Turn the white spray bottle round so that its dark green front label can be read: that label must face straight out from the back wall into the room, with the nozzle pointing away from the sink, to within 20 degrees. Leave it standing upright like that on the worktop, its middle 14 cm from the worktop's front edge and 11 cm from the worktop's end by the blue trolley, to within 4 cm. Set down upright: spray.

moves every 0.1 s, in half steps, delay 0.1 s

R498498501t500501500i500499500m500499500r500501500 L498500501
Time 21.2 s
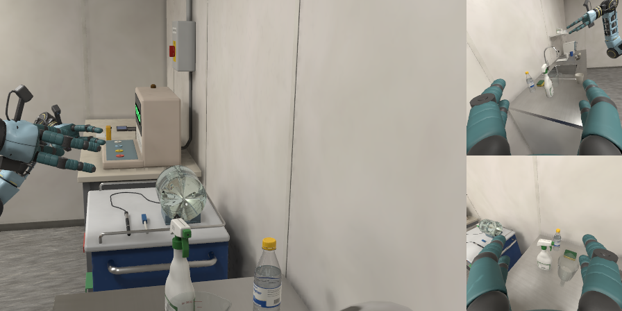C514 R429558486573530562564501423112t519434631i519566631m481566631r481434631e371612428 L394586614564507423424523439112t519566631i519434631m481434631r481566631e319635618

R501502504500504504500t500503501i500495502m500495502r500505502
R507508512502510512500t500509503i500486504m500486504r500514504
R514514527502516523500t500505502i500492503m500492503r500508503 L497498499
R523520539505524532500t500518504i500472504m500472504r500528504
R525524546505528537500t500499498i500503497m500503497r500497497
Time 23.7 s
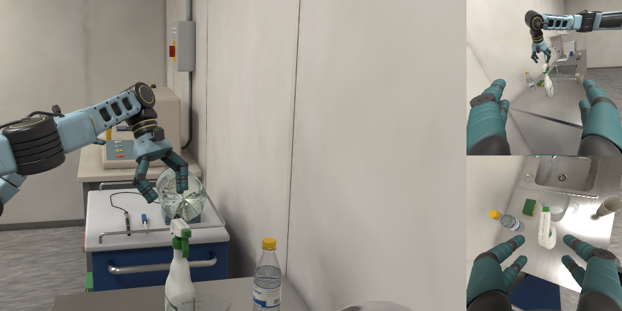C514 R465593534534586462412514454057t519463631i519536631m481536631r481464631e410557486 L394586614564507423424522439112t519566631i519434631m481434631r481566631e318635618

hold
hold
hold
R497498497500500500500
hold
hold
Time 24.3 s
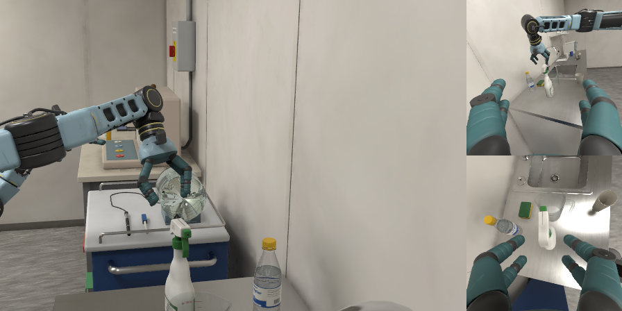C514 R466595534531586459409514461057t519463631i519537631m481537631r481463631e408556492 L394586614564507423424523439112t519566631i519434631m481434631r481566631e319635618

R502514489t500501500i500499500m500499500r500501500
R509530479500498500500t500507500i500490499m500490499r500510499
R516550468t500505500i500495500m500495500r500505500
R521560465500496500500t500508499i500487498m500487498r500513498
R519560465t500519495i500472492m500472492r500528492
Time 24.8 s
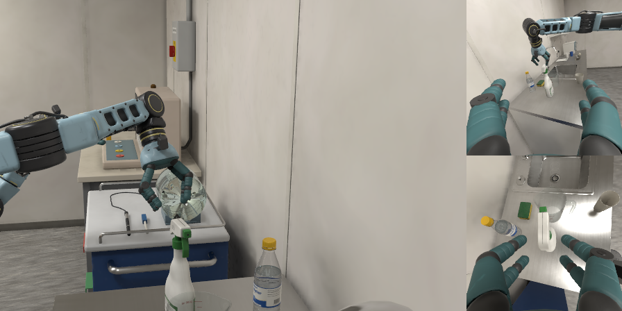C514 R467599532531586458409514461048t519468631i519531631m481531631r481469631e409558490 L394586614564507423424523439112t519566631i519434631m481434631r481566631e319635618

R517552470t500504500i500494500m500494500r500506500
R511538477t500498502i500505502m500505502r500495502
R507528485t500492503m500513504r500486504
R504516488i500509502m500509502r500489502
Rr500496501
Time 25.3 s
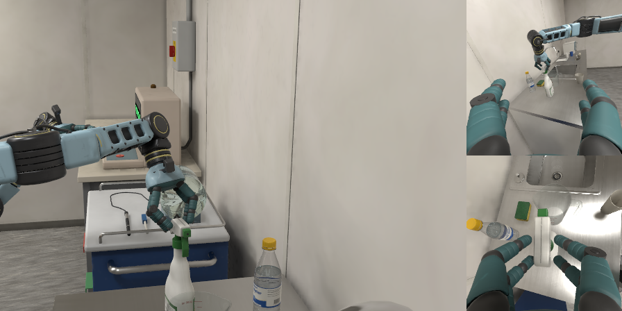C514 R471609527531586459409514460035t519473631i519525631m481525631r481475631e411562486 L394586614564507423424523439112t519566631i519434631m481434631r481566631e319635618

Rm500501500
Rt500505500i500495500m500495500r500505500
Rr500506500
Rt500505500i500495500m500494500r500506500
Rt500506500i500495500m500494500r500506500
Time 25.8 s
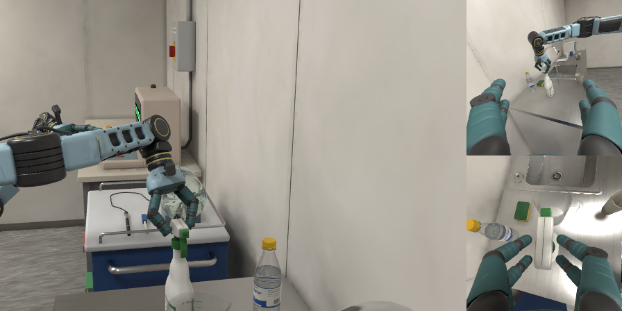C514 R471610526531586459409514460033t519475631i519525631m481525631r481473632e411563485 L394586614564507423424523439112t519566631i519434631m481434631r481566631e319635618

Rt500505500i500495500m500494500r500506500
Rt500506500i500495500m500494500r500506500
Rt500501500i500495500m500494500r500506500
Ri500495500m500499500r500506500
Rt500508497i500490496m500489496r500511496
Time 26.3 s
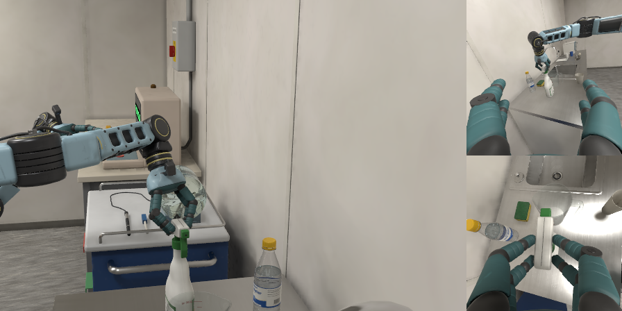C514 R471610526531586459409514460022t519481632i519519631m481519632r481481632e411563485 L394586614564507423424523439112t519566631i519434631m481434631r481566631e319635618

Rt500522491i500472486m500471485r500530485
Rt500532482i500458471m500457470r500543469
Rt500533481i500456467m500455466r500545466
Rt500532481
R497492499
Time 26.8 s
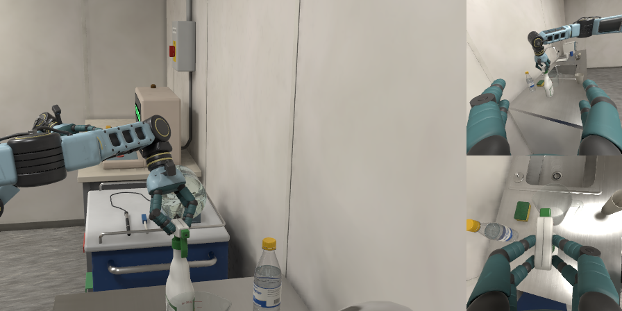C514 R471610526531586459409513460017t519483630i519517631m481517631r481484631e411563485 L394586614564507423424523439112t519566631i519434631m481434631r481566631e319635618

R497486499
R497474499
R497464499
R495464498
R493464498
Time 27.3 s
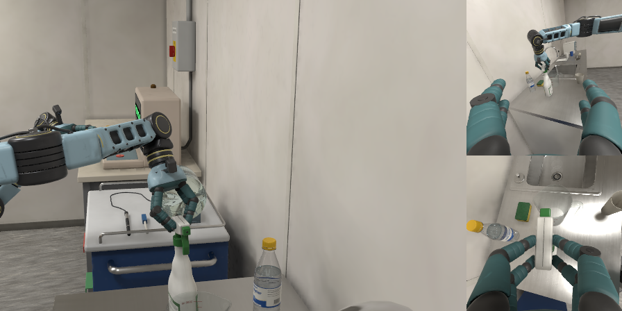C514 R472608526531586459409513460017t519484630i519517631m481517631r481484631e411561485 L394586614564507423424522439112t519566631i519434631m481434631r481566631e319635618

hold
hold
R496492500
hold
hold
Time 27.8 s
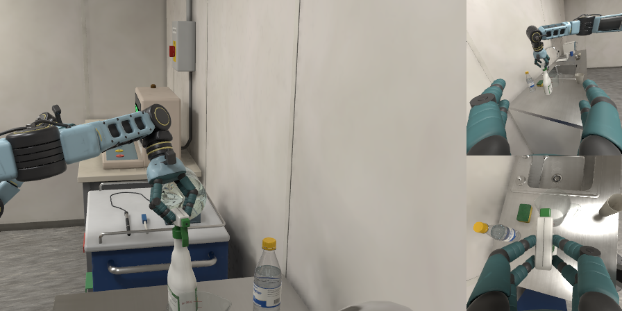C514 R472604526531586459409513460017t519484630i519517631m481517631r481484631e410560486 L394586614564507423424522439112t519566631i519434631m481434631r481566631e319635618

hold
hold
R495494498
R492494496
R492492495
hold
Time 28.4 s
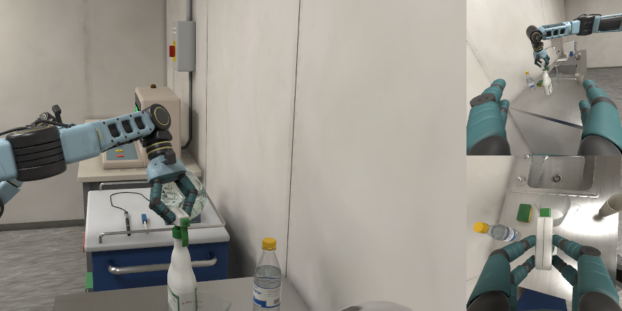C514 R471604526531586459409513460017t519484630i519517631m481517631r481484631e410560485 L394586614564507423424522439112t519566631i519434631m481434631r481566631e319635618

hold
hold
R484494504499496498500
R475494507499490498500
R467494508500482500500
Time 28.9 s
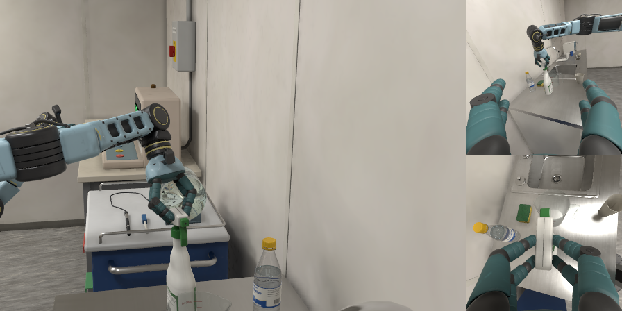C514 R471603526531586459410514459017t519484630i519517631m481517631r481484631e410560484 L394586614564507423424522439112t519566631i519434631m481434631r481566631e319635618

R463492505500472500500t500530482i500456466m500455465
R463492503500464500500 L495498498
R465492502500456500500
R465492504500454500500
R465492504500452500500
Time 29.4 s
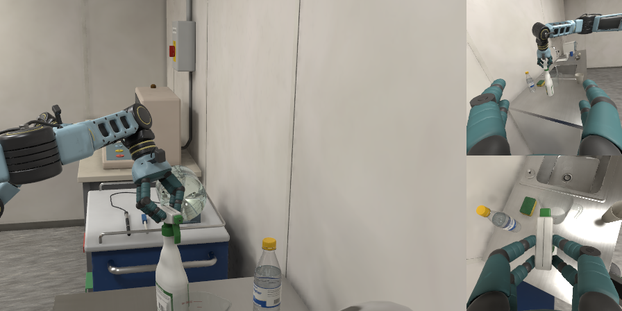C514 R464603528539585466420514441017t519484630i519517631m481517631r481484631e411558476 L394586614563507423424523439112t519566631i519434631m481434631r481566631e318635618

R465494504500452500500
R467494504500452500500
R467494504498452501500
R467492504498452501500
R467492504498452501500
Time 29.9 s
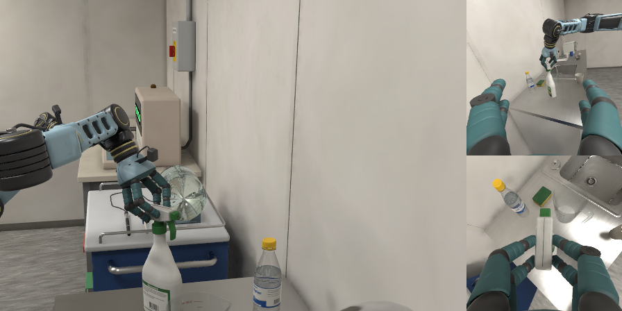C514 R458603529549585482446513417017t519484630i519517631m481517631r481484631e410558466 L394586614563507423424522439112t519566631i519434631m481434631r481566631e319635618

R467492504500452500500
R468494505500450500500
R468494505500450500500
R468494505500452500500
R470494505500452500500
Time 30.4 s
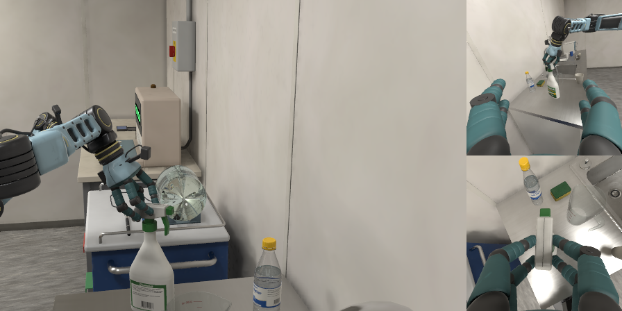C514 R452603531552586499479512403017t519484630i519517631m481517631r481484631e408559457 L394586614564507423424523439112t519566631i519434631m481434631r481566631e319635618

R470494505500452500500
R472494504500452500500
R472494506500452500500
R472494506500450500500
R472494506500450500500
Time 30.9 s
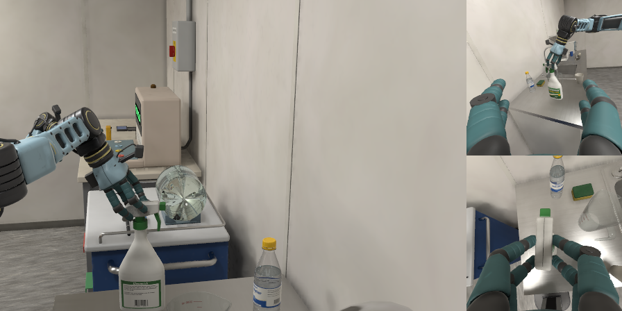C514 R447603533549586517513512402017t519484630i519517631m481517631r481484631e405560449 L394586614564507423424523439112t519566631i519434631m481434631r481566631e319635618

R474494505500452500500
R474494505500452500500t500530483
R477494506500452500500
R477494506499452498500
R479494506499450498500
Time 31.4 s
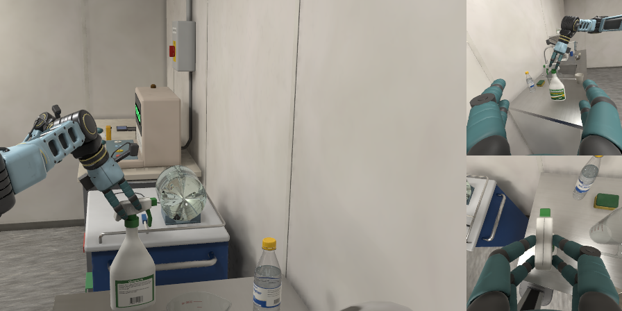C514 R442603535539586533547511413017t519484630i519517631m481517631r481484631e403563443 L394586614564507423424523439112t519566631i519434631m481434631r481566631e319635618

R479496506500450500500e493506486
R479496506500450500500e494504489
R481496505500452500500e497508492
R482496504502452499500e499510496
R482496504502452499500e499508496
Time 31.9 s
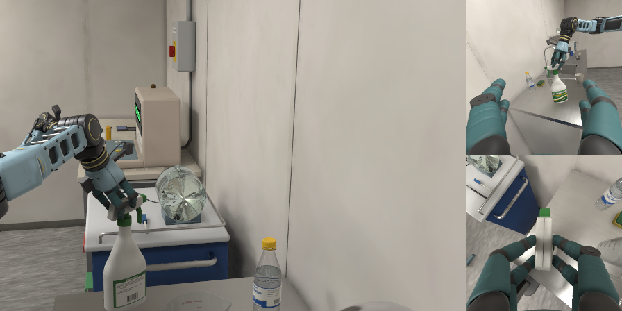C514 R438603537525586544575511435017t519484630i519517631m481517631r481484631e401564440 L394586614564507423424523439112t519566631i519434631m481434631r481566631e319635618

R482498504502452499500
R485496506499452498500
R485496506499450498500
R487498505500450500500
R487498505500450500500
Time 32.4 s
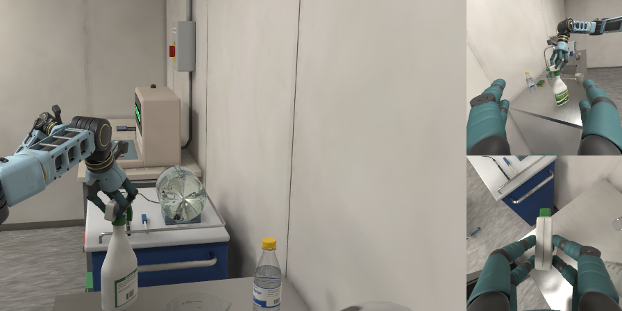C514 R435603539509586550593510466017t519484630i519517631m481517631r481484631e402566441 L394586614564507423424523439112t519566631i519434631m481434631r481566631e319635618

R487498505500452500500
R489498504502452499500
R489500504502452499500
R491500503502452499500
R491502503499456498500
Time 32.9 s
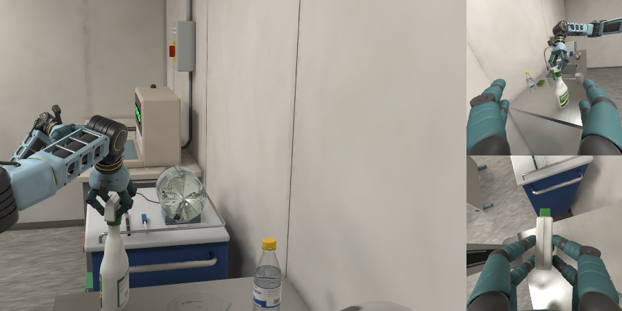C514 R432604540491586550599510501017t519484630i519517631m481517631r481484631e404569444 L394586614564507423424523439112t519566631i519434631m481434631r481566631e318635618

R491504503499462498500
R489510504500474500500t500529484i500456465
R489520504500484500500
R490522502
R493520498
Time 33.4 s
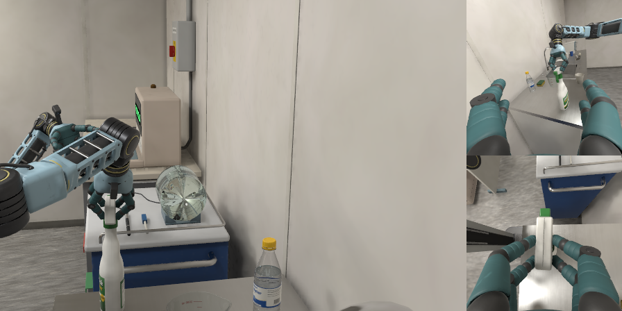C514 R431607541479586546596510526017t519484630i519517631m481517631r481484631e406571449 L394586614564507423424522439112t519566631i519434631m481434631r481566631e318635618

R495510498
hold
hold
R497500499t500523489i500463477m500463476r500536478
Rt500508498i500486495m500486495r500514495
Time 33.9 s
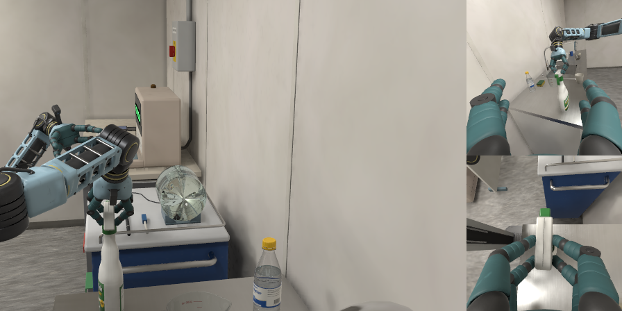C514 R430610541478586546596510527017t519484630i519517631m481517631r481484631e406572449 L394586614564507423424523439112t519566631i519434631m481434631r481566631e318635618

R497500499500498500500t500499500i500501500m500501500r500499500
Rt500497500i500503500m500503500r500497500
Rt500495500i500505500m500505500r500495500
Rt500491500i500508500m500508500r500491500
Rr500491500
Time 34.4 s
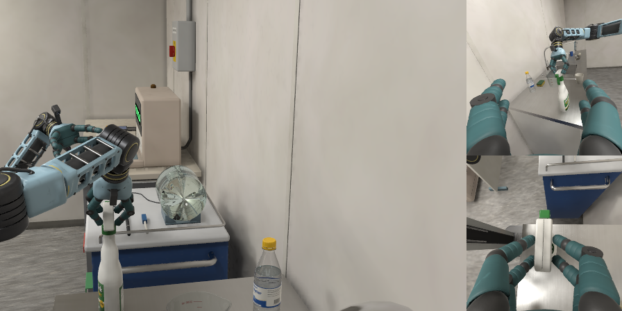C514 R430610541478586545596510528026t519479631i519521631m481521631r481479631e406573449 L394586614564507423424523439112t519566631i519434631m481434631r481566631e319635618

Rr500493500
Rt500499501i500502500m500502500r500498500
hold
R499496496t500495500i500506500m500506500r500495500
R501486491r500495500
R506468483
